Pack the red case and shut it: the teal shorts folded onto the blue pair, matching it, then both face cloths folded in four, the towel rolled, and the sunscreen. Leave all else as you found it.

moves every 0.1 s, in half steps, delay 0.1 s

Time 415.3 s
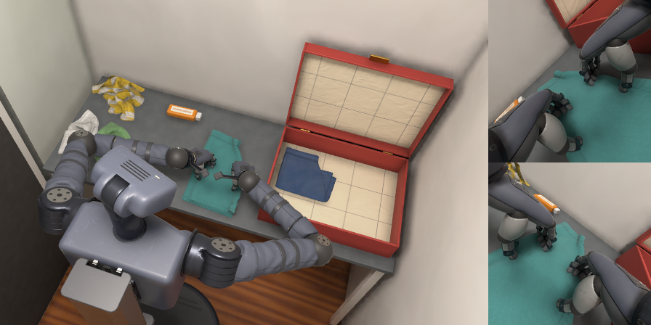C556 R517863471483598505504495600052t515512625i521578625m504580625r487580622l472580609e577811383 L490863480508600497442503419052t515487624i521421625m504420625r487420621l472417610e390810469

Rt500505500i500495500m500495500r500495500l500494500 Li500505500m500505500r500505500l500503500
Rt500505500i500496500m500495500r500495500l500494500 L500510500t500495500m500505500r500505500l500503499
Rt500505500i500496500m500495500r500494500l500494500 Li500504500m500505500r500505500l500503500
Rt500505500i500496500m500495500r500494500l500494500 Li500504500m500505500r500505500l500504500
Rt500505500i500496500m500495500r500494500l500495500 L498508501t500495500i500504500m500505500r500505500l500505500
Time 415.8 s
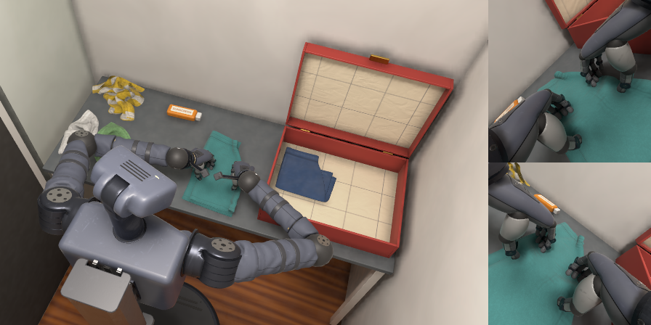C556 R517863471483598505504495600043t515515624i521572625m504574625r487572622l472571609e577811383 L490863480509600497442503419044t515485624i521427625m504425625r487427622l472422609e390810469

Rt500506500i500496500m500495500r500494500l500495500 Lt500499500i500504500m500505500r500505500
Rt500506500i500496500m500495500r500494500l500495500 Li500504500m500505500r500505500l500505500
Rt500506500i500496500m500495500r500494500l500495500 L500510500i500504500m500505500r500505500l500505500
Rt500507500i500496500m500495500r500494500l501495500 Li500504500m500505500r500505500l500505500
Rt499507500i500496501m500494500r500494500l501495500 Li500504500m500505500r500505500l500505500
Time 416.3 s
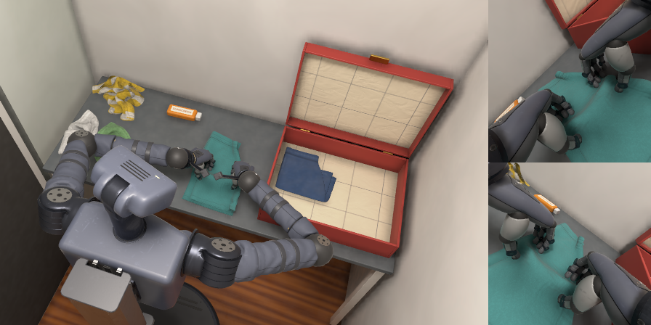C556 R517863471483598506504495600032t516520625i521565625m504568626r487562622l472563609e577811383 L490863480509600498442503419038t515485624i521433625m504431625r487435622l472430609e390810469

Rt499507499i500496500r500494500l500495500 Li500504500m500505500r500505500l500505500
Rt499508500i500495500m500494500r500494500l500495500 Li500505500m499505500r500505500l500505500
R503508501t500507500i500494500m500494500r500494499l500495500 Li500505500m499505500r500505500l501506500
Rt500507500i500494500m500494500r500494499l500495500 Li500505500m500505500r500505500l501506500
Rt500508499i500494499m500494499r500494500l500495500 Li500505500m500505500r500505500l500506500
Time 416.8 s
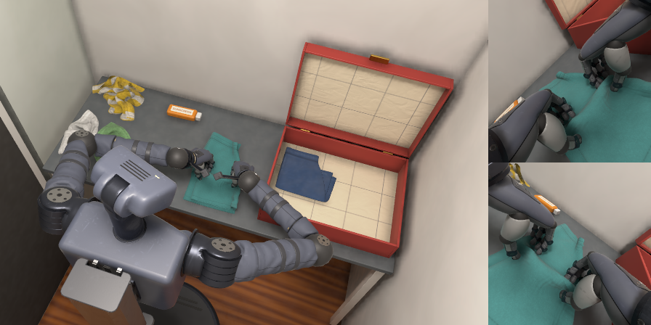C556 R517862472483598506504495600017t515528625i521559626m504561626r487553622l472555609e577811383 L490863480509600498441503419032t514485624i521440625m504437625r487443622l472438609e390810469

Rt500508499i500493499m499493499r500495500l500495500 Li500506500m500505500r500506500l500505500
Rt499508499i500493499 Li500506500m500505500r500506500l500505500
Rt499503499m500494499 Li500507500m500505500r500506500l500506500
Ri500493498m500500499 Li500507499m500505500l500506500
Rt500512497i499494498m500497499l500501500 Li500508498m500505500r500503499l500505500
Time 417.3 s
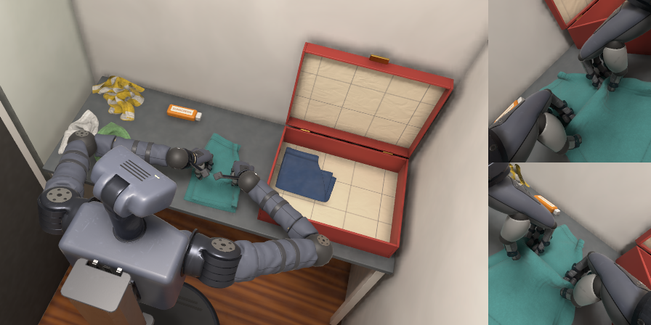C556 R517862472483598506504495600009t515531625i522554626m504556626r487548622l472549609e577811383 L490863480509600498441503419026t514485624i522447626m504443626r487451622l472447610e390810469

Rt502524492i498489495m500494497 Lm500505499
Rt503535486i498483492m501491496 L496510501t501493500i499502499m500501499
Rt503535484i498481491m501491496 Lt502480498i498507497m500504498
R504510499i499480491 Lt503468493i498513494m500506497
R504510499i499479491m500491496l500499500 L498510501t503463488i498516492m500509496
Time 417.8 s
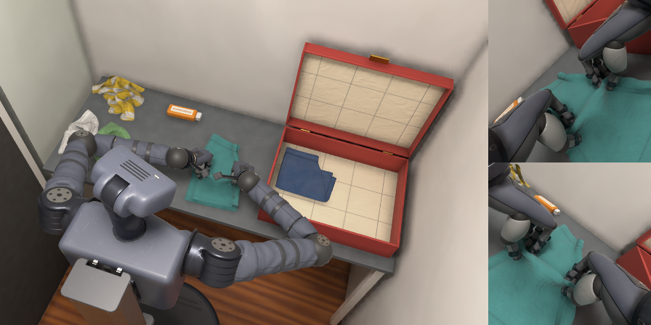C556 R517863472483598506504495600004t516536625i522555626m504555625r487548622l472550609e577811383 L490863480509600497441503419010t516477624i520456623m504448624r487453621l472451609e390811469

Rt503533484m500490496 Lt503468488m500509497
L497510502t503468489
Lm501507498
Rt503534484i498478491 Lt503468488i498515492m501508497
R504508499 Lt503468487m501509497
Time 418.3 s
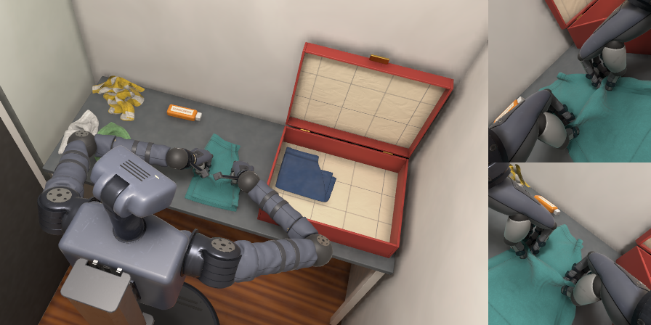C556 R516862472483598506504494600004t516536625i521555626m503555625r487548622l472549609e577811383 L490863480509600497441503419003t516471624i521454624m504452624r487453621l472451609e390811469

Rm501490495
R504510499t504535484m501489495 Lt503468487
Ri499478490 L497512502
hold
hold
L497510502
R506508498t504535483
Lm502508496
hold
R504510499
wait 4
R504500499 L497500502
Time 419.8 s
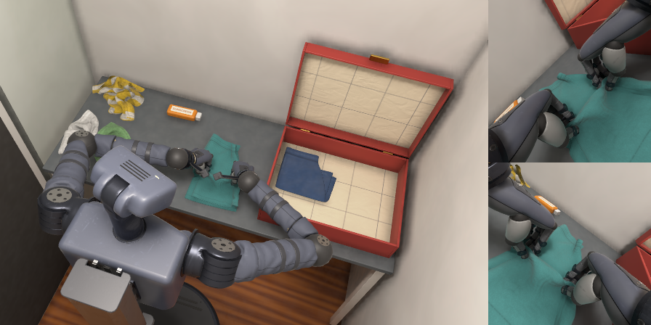C556 R516862471482598506504494600004t515536625i520554627m503555626r487548622l472549609e577811383 L490863480509600498441503419001t516470624i521453625m503454624r487453621l472451609e390811469

R506488498 L497490502
R506472501i499477490 L497474502
R504456499 L498456501
R504450499500502500500 L498450501
R503452501 L497452499
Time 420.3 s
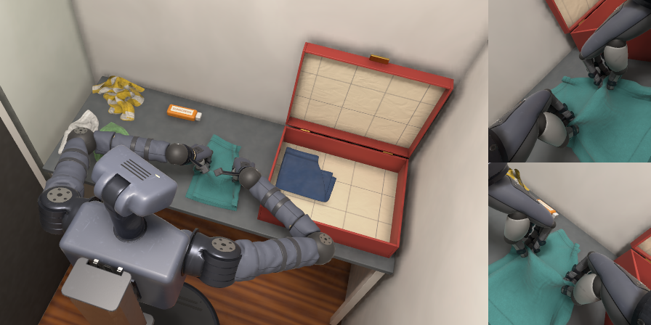C556 R517854471482598506505495600004t515536625i520555627m503554626r487548622l472549609e578808383 L490854480509600497442503419001t517469623i521452625m503454624r487453621l472451609e390807470

R503452501 L498452501e501472509
R504454499499500498500 L498454501e501470509
R504460499 L498462501
R503472501 L498472501
R503486501 L498486501
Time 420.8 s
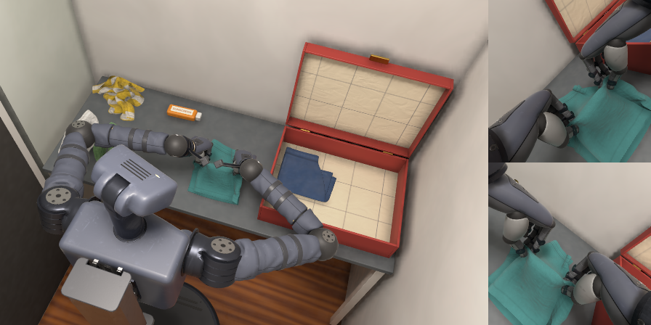C556 R517843471483598505505495600004t515536625i520555627m503554626r487548622l472549609e579804385 L490843480509600497442503419001t517469623i521452625m503454625r487453621l472451609e390801472

hold
hold
hold
R504484499 L498486501500498500500
R503468501 L498470501
R503452501 L498452501
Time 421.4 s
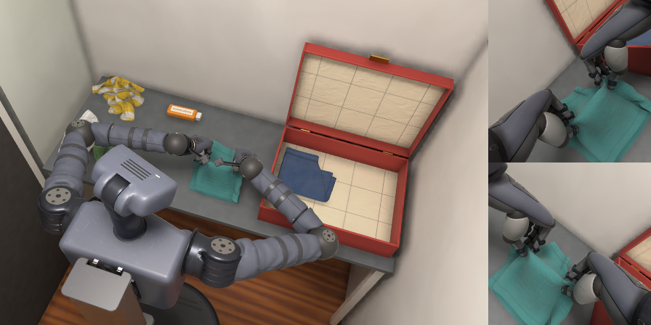C556 R517841471483598505505495600004t515536625i520555627m503554626r487548622l472549609e579802385 L490841480509600497442503418001t517469623i521452625m503454625r487453621l472451609e391799472

R502440499 L498440501
R502432499 L499434498
R503430501e504466514 L499432498e506458508
R503432501 L498432501
R503432501 L498432501
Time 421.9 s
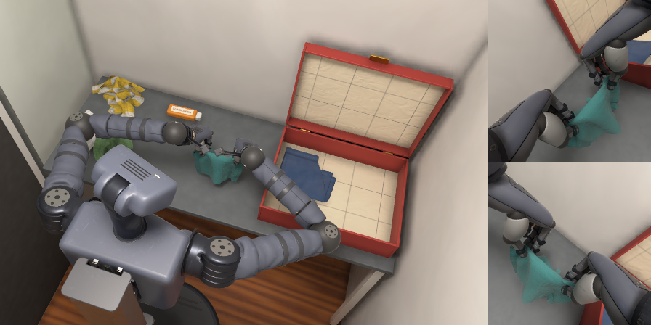C556 R517824472483598506505495600004t515536625i520555627m503554626r487548622l472549609e580795389 L490824480509600497442503418001t517469623i521452625m503454625r487453621l472451609e392790474

R502432499 L500432500
R502434499 L500434500
R503444501 L500446500
R503460501 L500462500
R501478502 L498480501
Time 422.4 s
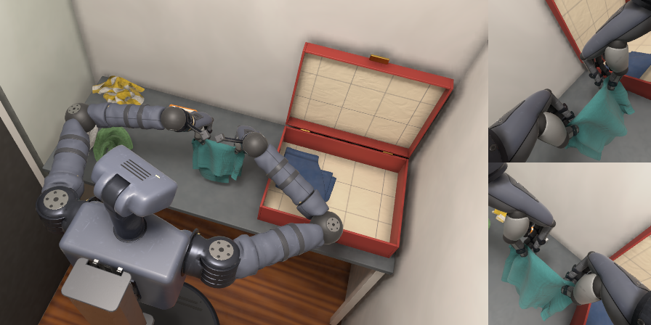C556 R517808471483598505505495600004t515536625i520555627m503554626r487548622l472549609e580789392 L490808480509600497442503418001t517469623i521452625m503454625r487453621l472451609e394782475

hold
hold
hold
hold
hold
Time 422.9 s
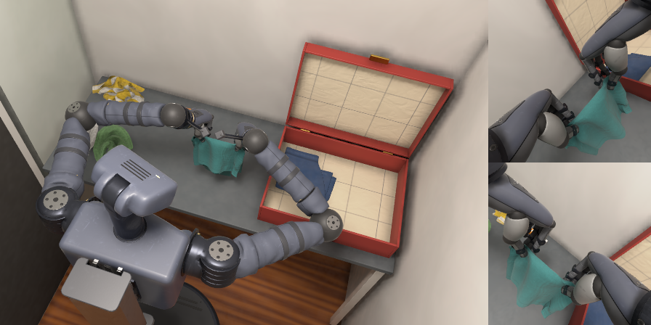C556 R517806472483598505505496600004t515536625i520555627m503554626r487548622l472549609e580789393 L490807480509600497442503418001t517469623i521452625m503454625r487453621l472451609e394782475

hold
hold
hold
hold
hold
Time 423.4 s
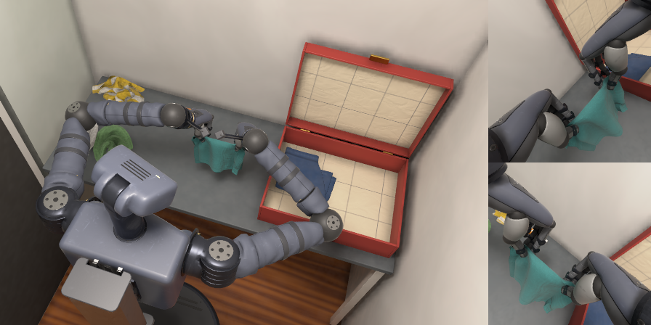C556 R517806472483598505505496600004t515536625i520555627m503554626r487548622l472549609e580789393 L490807480509600497442503418001t517469623i521452625m503454625r487453621l472451609e394782475

hold
hold
R502494499e501490497 L500494500e498488501
R502480499e501476497 L500480500e498474501
R502464499e502462499 L498464501e499462498
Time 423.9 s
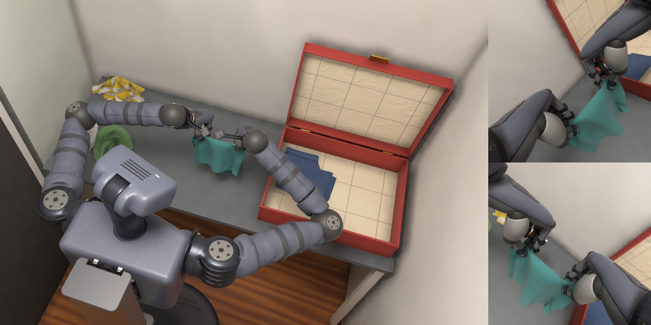C556 R517805472483598505505496600004t515536625i520555627m503554626r487548622l472549609e580786392 L490805480509600497442503418001t517469623i521452625m503454625r487453621l472451609e394779475

R502452499e499458503 L498454501e500458500
R503448501e499458503 L498450501e503456501
R501456502e500460500 L500456500e500460500
R500460500e500458500 L500460500e500460500
R502460499e500458500 L500460500e500458500
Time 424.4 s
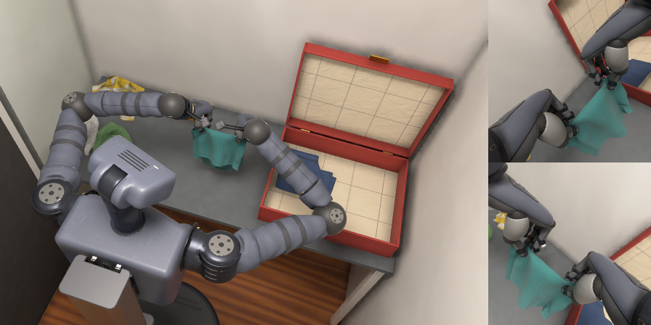C556 R517793472483598505505495600004t515536625i520555627m503554626r487548622l472549609e580775393 L490793480509600497442503418001t517469623i521452625m503454625r487453621l472451609e395768475

R502466499e499464498 L498466501e499466498
R502474499e499466496 L497474499e497470499
R500484500e501478497 Le497480499
L500498500
hold
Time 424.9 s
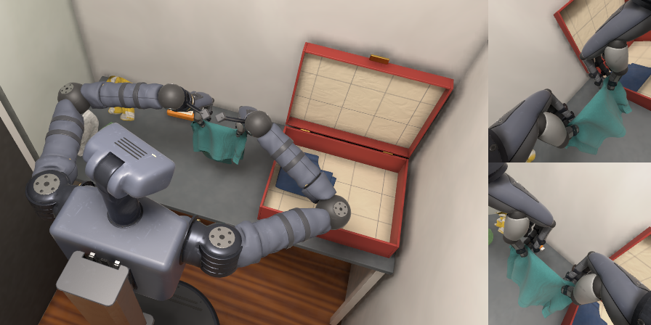C556 R517786471483598505505495600004t515536625i520555627m503554626r487548622l472549609e580768392 L490787480509600497442503418001t517469623i521452625m503454625r487453621l472451609e394761475

hold
hold
hold
hold
hold
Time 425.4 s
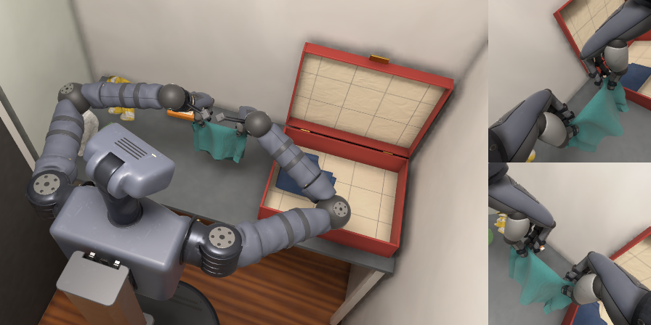C556 R517786471483598505505495600004t515536625i520555627m503554626r487548622l472549609e580768392 L490787480509600497442503418001t517469623i521452625m503454625r487453621l472451609e394761475

hold
hold
R502500499
hold
hold
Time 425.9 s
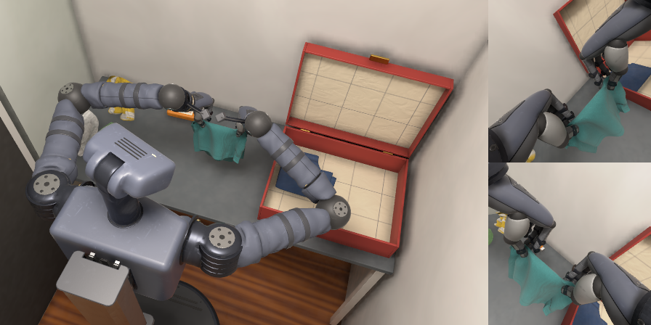C556 R517786471483598505505495600004t515536625i520555627m503554626r487548622l472549609e580768392 L490787480509600497442503418001t517469623i521452625m503454625r487453621l472451609e394761475

hold
hold
hold
hold
hold
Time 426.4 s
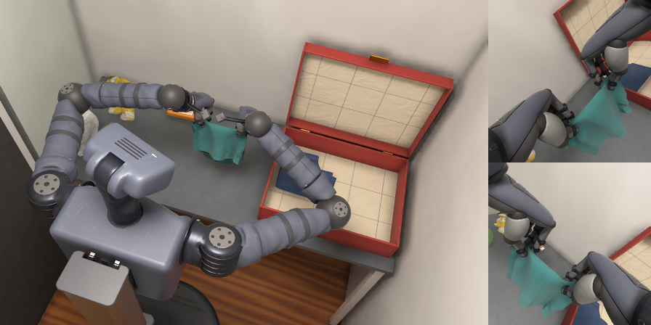C556 R517786471483598505505495600004t515536625i520555627m503554626r487548622l472549609e580768392 L490787480509600497442503418001t517469623i521452625m503454625r487453621l472451609e394761475

hold
hold
hold
hold
hold
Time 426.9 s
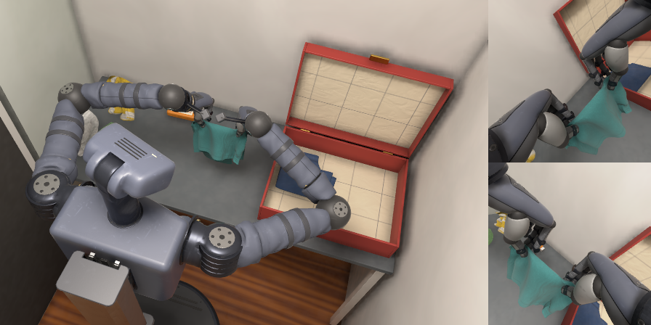C556 R517786471483598505505495600004t515536625i520555627m503554626r487548622l472549609e580768392 L490787480509600497442503418001t517469623i521452625m503454625r487453621l472451609e394761475

B501500498
B504500488
B509500473
B515499457
R508502502 L506502501 B519499444
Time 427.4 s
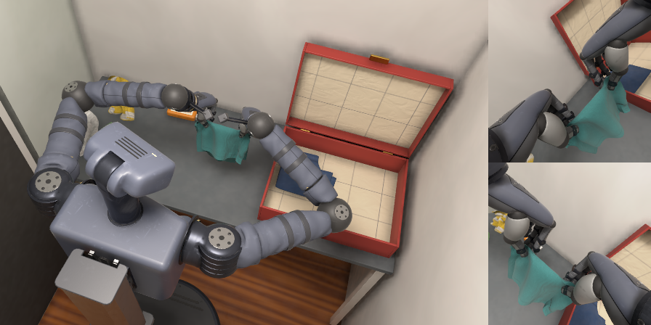C556 R523786470484598506510495599004t515536625i520555627m503554626r487548622l472549609e583768386 L497786480509600497438503422001t517469623i521452625m503454625r487453621l472451609e404761482

R510502501500502500500 B522499436
B524499432
L499498498 B525498430
B523499433
B520499442
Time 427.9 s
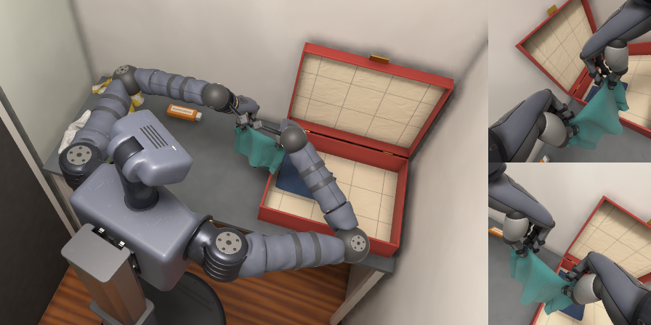C556 R552786460485598510533495594004t515536625i520555627m503554626r487548622l472549609e590768367 L528787476508600495422503437001t517468623i521451625m503454625r487453621l472451609e434761497

R499498498 B517499452
B513499464
L494498502 B507500480
R496498501
R494498502 L492498503
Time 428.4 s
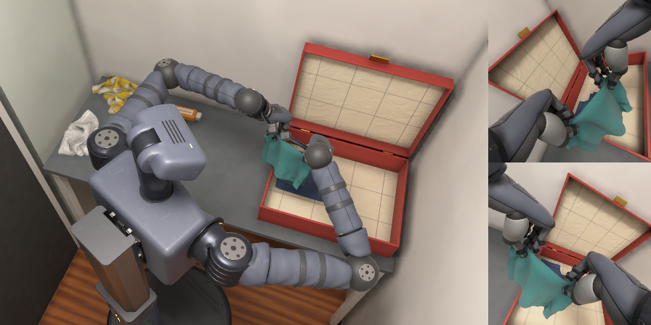C556 R570787449487598512548495588004t514536625i520555627m503555626r487548622l472549609e592768351 L549787468506600494413503451000t517468623i521451625m503454625r487453621l472451609e460761505

hold
hold
hold
hold
hold
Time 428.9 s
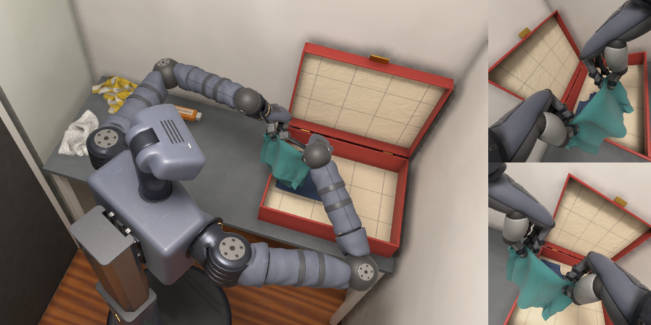C556 R569787449487598512548495588004t514536625i520555627m503555626r487548622l472549609e592768351 L548787469507600494413503451000t517468623i521451625m503454625r487453621l472451609e460761505

hold
hold
R500500500 L500500500
hold
hold
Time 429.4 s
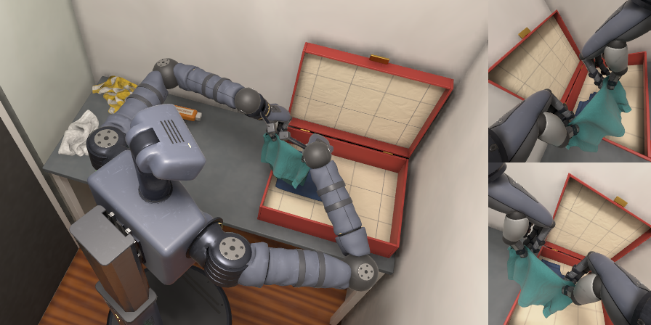C556 R569787450487598512548495588004t514536625i520555627m503555626r487548622l472549609e592768351 L548787469507600494413503451000t517468623i521451625m503454625r487453621l472451609e460761505

hold
hold
hold
hold
hold
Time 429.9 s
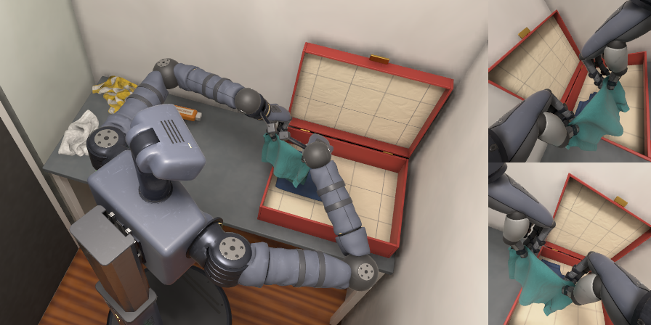C556 R569787449487598512548495588004t514536625i520555627m503555626r487548622l472549609e592768351 L548787469507600494413503451000t517468623i521451625m503454625r487453621l472451609e460761505

hold
hold
hold
hold
hold
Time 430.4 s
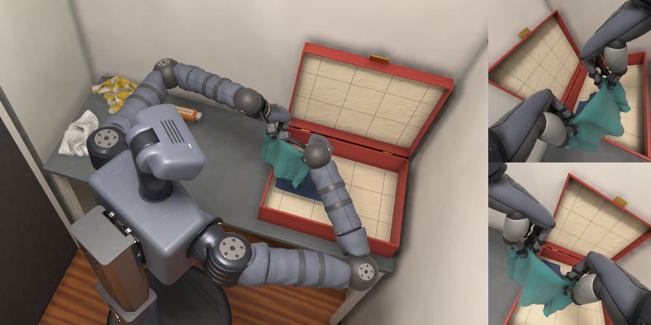C556 R569787449487598512548495588004t514536625i520555627m503555626r487548622l472549609e592768351 L548787469507600494413503451000t517468623i521451625m503454625r487453621l472451609e460761505

hold
hold
hold
hold
hold
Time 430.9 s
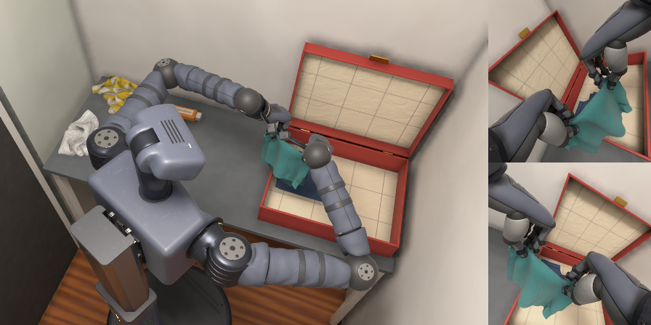C556 R569787449487598512548495588004t514536625i520555627m503555626r487548622l472549609e592768351 L548787469507600494413503451000t517468623i521451625m503454625r487453621l472451609e460761505

hold
hold
R507500503503498498500 L505500504500498500500
R514500510508494494500 L510500508500496500500
R523500516512492490500 L518500512500492500500
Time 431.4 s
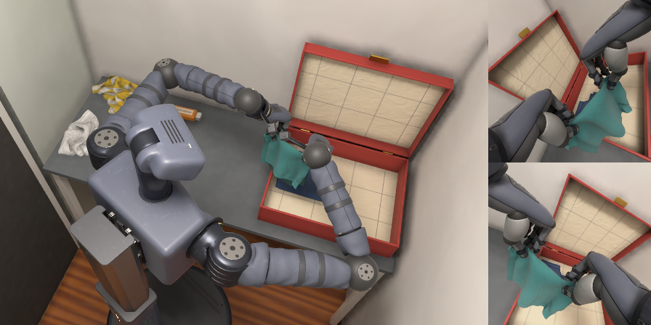C556 R570787450488598514546493588004t514536625i520555627m503555626r487548622l472549609e592769350 L549787469507600494414503450000t517468623i521451625m503454625r487453621l472451609e460761505

R529500522516490487500 L523500516500490500500
R530500523517488486500 L525500520500490500500
R531502525519488485500 L525500520500488500500
R532502527519488485500 L525500520502488499500
R532502527520488487500 L525500520502490499500
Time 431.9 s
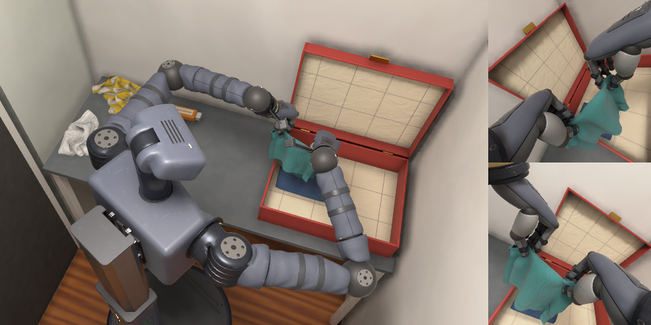C556 R578787457498596528535475590004t515536625i520555627m503555626r487548622l472549609e591773347 L555787474507600494419503442001t517468623i521451625m503454625r487453621l472451609e465761503

R529502526520488487500 L525500520500490500500
R530502528517490486500 L526500521500488500500
R533502531509494489500 L527500523504484502500
R534502533502498492500 L529502522506480506500
R535502535500500493500 L530502521506478508500
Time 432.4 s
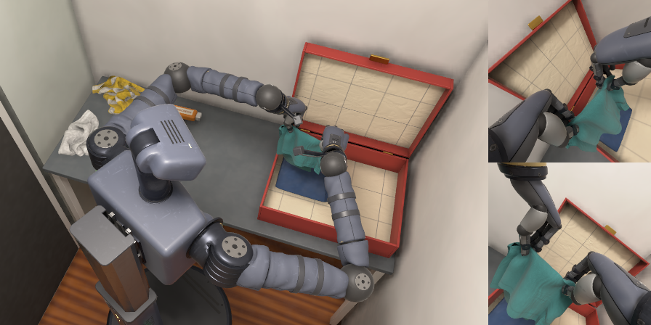C556 R587787466506591540524460588004t515537625i520555627m503555626r487548622l472549609e591775349 L563787480507600497427503432001t517468623i521451625m503454625r487453621l472451609e472759499

R536500536499500491500 L533502521506476508500
R539500537499502491500 L533500521507476507500
R537502538499502491500e501492535 L531502522507476507500e541480468
R533502538497500492500 L530502523506476506500
R530502538497500492500 L526502526506476506500
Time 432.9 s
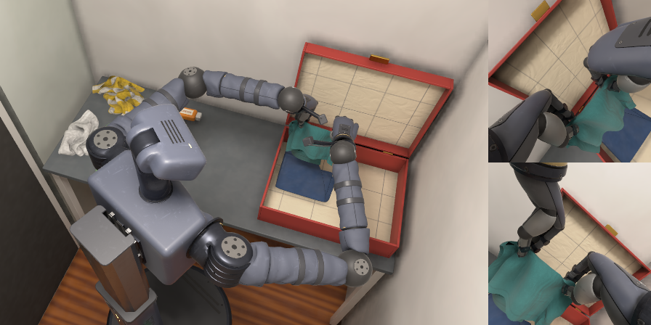C556 R597788476512591539521459589004t515537625i520555627m503555626r487548622l472549609e591774359 L572788486499600503444502417001t517468623i521451625m502454625r487453621l472451609e483755490

R524504537500502493500 L522504526507478507500
R520508535500502493500 L518508527507480507500e530484466
R515516533 L514518529505486504500e515484478
R511528531 L511530531e504498492
R511546531 L506546532
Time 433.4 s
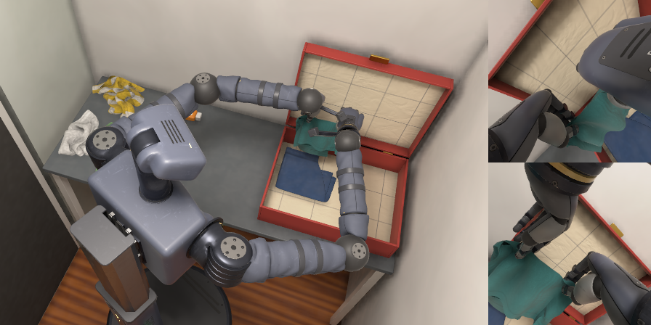C556 R603790485517591538519460589004t515537625i520555627m503555626r487548622l472549609e590775367 L577790493493600507458504409001t516468623i521451625m502454625r487453621l472451609e490752483

R510558529 L507558529
R507554522 L507556524
R507540514 L505542518
R502520506 L500522507
hold
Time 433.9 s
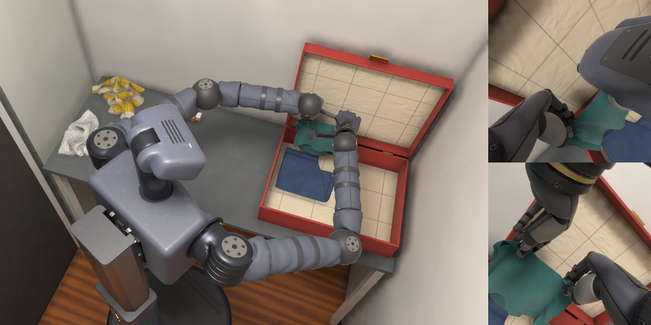C556 R605804492517591538520460589004t515537625i520555627m503555626r487548622l472549609e587781373 L579804501493600507459504409001t516468623i521451625m502454625r487453621l472451609e490759482

R499498498 L497500499
hold
hold
hold
hold
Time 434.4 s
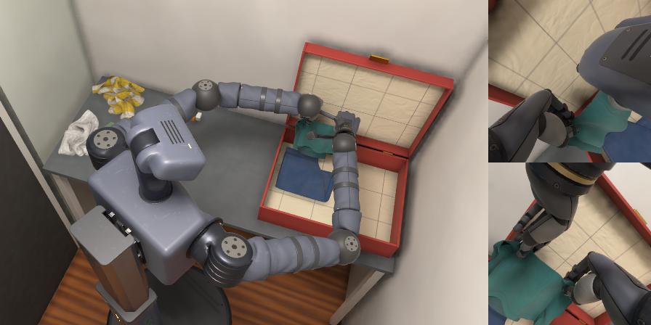C556 R605804492517591538520459589004t515537625i520555627m503555626r487548622l472549609e587781373 L579804500493600507458504409001t516468623i521451625m502454625r487453621l472451609e490759482

hold
hold
hold
hold
hold
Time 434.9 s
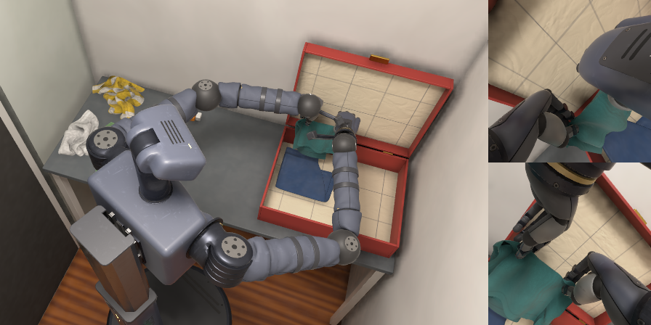C556 R605804492517591538520459589004t515537625i520555627m503555626r487548622l472549609e587781373 L579804500493600507458504409001t516468623i521451625m502454625r487453621l472451609e490759482

hold
hold
hold
R504502507 L503502508
R508506516499500498500 L505506516
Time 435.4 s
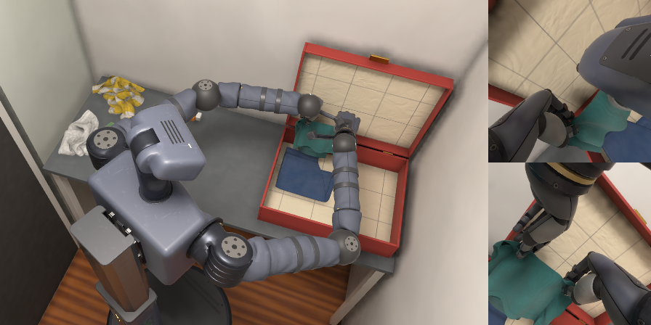C556 R605804492517591538520459589004t515537625i520555627m503555626r487548622l472549609e587781373 L579804501493600507458504409001t516468623i521451625m502454625r487453621l472451609e490759482

R511510524 L508512523
R511514528 L509516528
R511518524 L508520526
R509520518 L506522520
R504522509 L502524511
